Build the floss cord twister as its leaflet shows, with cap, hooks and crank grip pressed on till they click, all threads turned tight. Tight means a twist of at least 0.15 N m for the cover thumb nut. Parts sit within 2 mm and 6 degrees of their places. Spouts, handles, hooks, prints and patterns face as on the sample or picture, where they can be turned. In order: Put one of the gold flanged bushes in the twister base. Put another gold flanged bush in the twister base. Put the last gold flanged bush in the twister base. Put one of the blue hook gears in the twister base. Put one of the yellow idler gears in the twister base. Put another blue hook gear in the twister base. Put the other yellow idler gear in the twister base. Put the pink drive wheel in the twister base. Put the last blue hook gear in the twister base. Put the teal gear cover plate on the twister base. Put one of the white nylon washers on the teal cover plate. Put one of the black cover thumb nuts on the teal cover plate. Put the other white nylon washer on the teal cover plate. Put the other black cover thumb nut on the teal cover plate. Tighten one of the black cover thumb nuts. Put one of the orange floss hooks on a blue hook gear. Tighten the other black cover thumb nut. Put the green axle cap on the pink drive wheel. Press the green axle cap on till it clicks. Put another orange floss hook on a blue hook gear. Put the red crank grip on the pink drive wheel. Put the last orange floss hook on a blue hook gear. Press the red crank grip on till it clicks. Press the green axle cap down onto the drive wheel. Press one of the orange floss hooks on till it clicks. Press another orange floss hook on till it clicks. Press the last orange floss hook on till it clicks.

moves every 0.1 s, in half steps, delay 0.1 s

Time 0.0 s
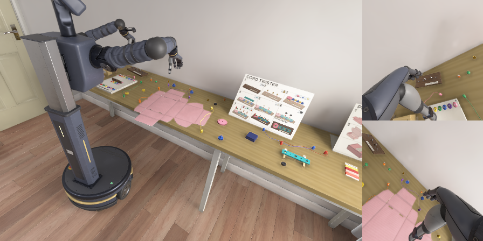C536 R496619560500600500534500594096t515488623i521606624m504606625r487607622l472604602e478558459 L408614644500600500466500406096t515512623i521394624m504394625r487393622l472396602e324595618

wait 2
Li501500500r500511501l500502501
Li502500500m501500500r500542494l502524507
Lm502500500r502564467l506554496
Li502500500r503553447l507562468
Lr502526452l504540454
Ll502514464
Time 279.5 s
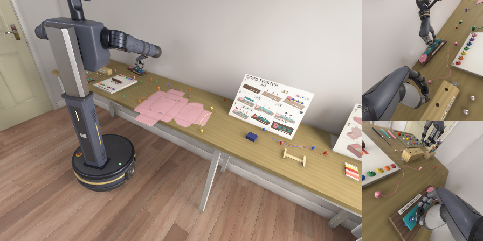C536 R415669688500600500407500537020t515528625i524563626m506563625r490540566l479539560e461605608 L336651680500600500416501446019t515470625i524437625m506436626r491459562l479461557e245593631

R503506497500568500500t501514495i499492497m500495497r500500497l501500497
R503506497500574500500t502514495m499494497
R501506496500570500500t502514495i498491497m499493497r500500497l501501497e525492477
R500506496500568500500t502513496r500500497
R499506497500568500500l500500498
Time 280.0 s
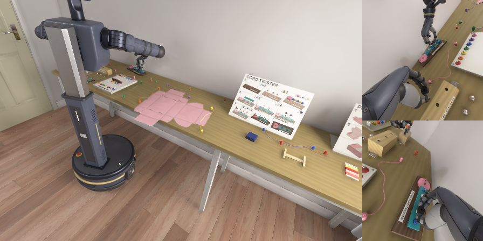C536 R415669687500600500443500582017t515532623i524563625m506563624r490540562l479540556e469603601 L336651680500600500416501446019t515470625i524437625m506436626r491459562l479461557e245593631

R499504497498572499500r500500497l500500498
R497504497498578499500
R496504499500586500500r500501497l500501498
R496504499500600500500
R496504500498612499500
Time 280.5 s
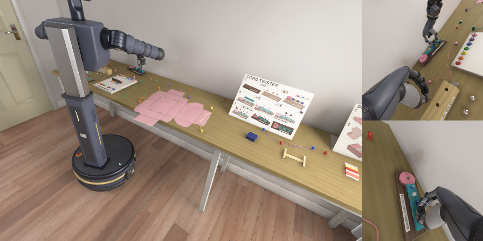C536 R415669687499600500511500599017t515531623i523563625m505563624r491541558l479540553e464610603 L337650680500600500416500446019t515470625i524437625m506436626r491459562l479461557e245593631

R496504500498616499500r499501498l500501498e415534551
R495504502499618497500
R497504503499618497500
R499502502498606499500e401510548
R499504502498564499500
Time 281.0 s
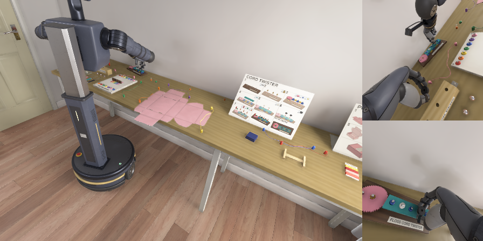C536 R414669688500600501592500540017t514531624i523562625m505562624r490542556l478541551e440616615 L336650680500600500416501446019t515470625i524437625m506436626r491459562l479461557e245593631

R499504502498524499500
R501502498
hold
hold
R498502499t502510497i499494498m500496499r500501500
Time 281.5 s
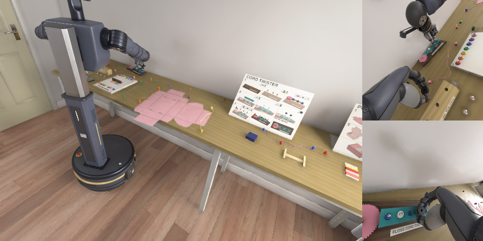C536 R414669688500600501597500522017t515531624i523562625m505562624r490542556l478541551e437616617 L336650680500600500416501446019t515470625i524437625m506436626r491459562l479461557e245593631

R498500499t500503500i500498500m500499500
R498494499t500499500i500501500m500501500r500499500
R498488499498494499500t500498500i500502500m500502500r500499500
R498490499500460500500t500497500i500503500m500503500
R497494497500424500500t500496500i500503500m500503500
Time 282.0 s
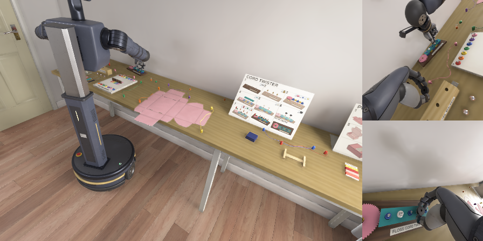C536 R414668688500600500596500527021t514529624i524564625m505564625r490541556l478541551e440616616 L336651680500600500416500446019t515470625i524437625m506436626r491459562l479461557e245593631

R500500494500404500500t500497500i500503500m500503499e588486458
R501500496499400502500
R503504499499402502500i500502500l500500501
R504506501500408500500t500499500m500501501r500500503l501498503
R504506501500442500500m501501501r500499504l500498505
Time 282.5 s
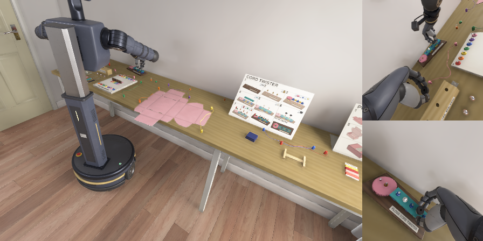C536 R414668687500600500542500591028t514526624i524568625m505568624r490541556l478541551e460612605 L337650680500600500416501446019t515470625i524437625m506436626r491459562l479461557e245593631

Ri500501500m501501501r500499507l500499503
R499500502501496503500t501499501l500500502
Rr500500504l501500502
Rr500500502
Rt500504500i500495500m500496500r500500503l501499504
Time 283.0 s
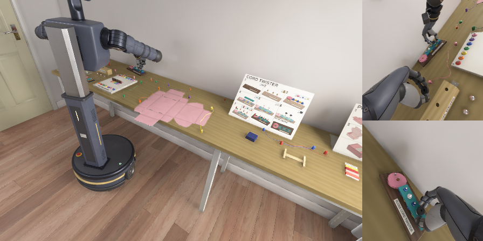C536 R414669688500600500525500597030t515524625i524569625m506569625r490540564l479540556e462611603 L336651680500600500416501446019t515470625i524437625m506436626r491459562l479461557e245593631

Rt500506500r500500502
Rt500506500i500495500m500495500
Rt500505500i500494500m500495500
Rt500500499i500495500m500495500
Rt500505498i500498499m500499499
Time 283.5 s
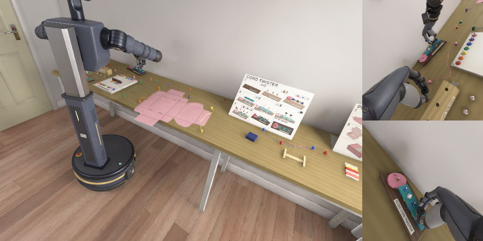C536 R414669688500600500525500597019t515529625i524563626m506563626r490540566l479539559e462611603 L336651680500600500416501446019t515470625i524437625m506436626r491459562l479461557e245593631

Rt501516495i499494497m500494497r500500498l500501498
Rt503527491i498489496m499490495r500500497l500500497
R500500500500506500500t503529489i498487496m499488495l501500497e498494506
R500504500500530500500i498487496r500500497l501500497
R500508500498556499500r500500497
R498508499498570499500m500488495l500500498
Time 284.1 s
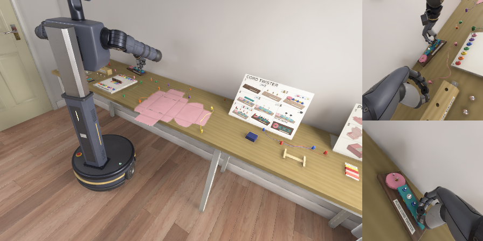C536 R414669688499600500539500592015t514532624i524562625m506563625r490540562l479539556e458612606 L337650680500600500416501446019t515470625i524437625m506436626r491459562l479461557e245593631

R498508499498574499500i497487495r500500497l500500498
R500508500500574500500e438516535
R500506500498568499500t504526490r500501497l500501498e441510533
R500506500498544499500
hold
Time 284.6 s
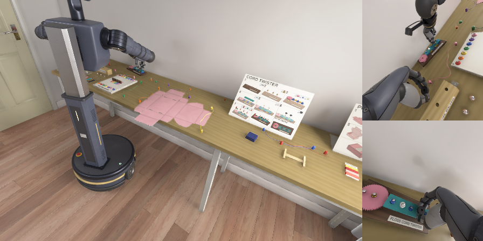C536 R414669688500600500585500552015t514533624i524562625m506563625r490540559l479540553e445616613 L336651680500600500416501446019t515470625i524437625m506436626r491459562l479461557e245593631

Rr500501498l500501499
hold
Rt503520493i498490497m500490496
R501504498t501507498i499496499m500497499r500500501
R501502498500494500500t500499500i500501500m500501500r500499501l500499501
